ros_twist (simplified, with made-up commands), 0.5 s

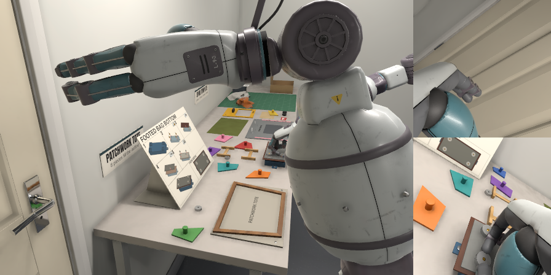R 627 -573 48, 0 0 -100, 99 -14 0, 8, tips 23 37 132, 27 76 135, 8 56 79. L 839 366 588, 89 -45 -9, -43 -88 19, 119, tips 21 14 152, 30 -130 154, 6 -130 154. Base. Camera 608 736 636, 26 -89 -36, -96 -28 -1

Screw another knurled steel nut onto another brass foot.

right_twist: {linear: {x: -0.005, y: -0.002, z: 0.002}, angular: {x: 0.01, y: 0.00, z: -1.48}}
right_gripper: {position: 0.000}
right_thumb: {thumb_x: 0.000, thumb_y: 0.000, thumb_z: 0.000}
right_index: {index_x: 0.000, index_y: 0.000, index_z: 0.000}
right_middle: {middle_x: 0.000, middle_y: 0.000, middle_z: 0.000}
left_twist: {linear: {x: 0.000, y: 0.000, z: 0.000}, angular: {x: 0.00, y: 0.00, z: 0.00}}
left_gripper: {position: 0.119}
left_thumb: {thumb_x: 0.000, thumb_y: 0.000, thumb_z: 0.000}
left_index: {index_x: 0.000, index_y: 0.000, index_z: 0.000}
left_middle: {middle_x: 0.000, middle_y: 0.000, middle_z: 0.000}
cmd_vel: {linear: {x: 0.000, y: 0.000}, angular: {z: 0.000}}
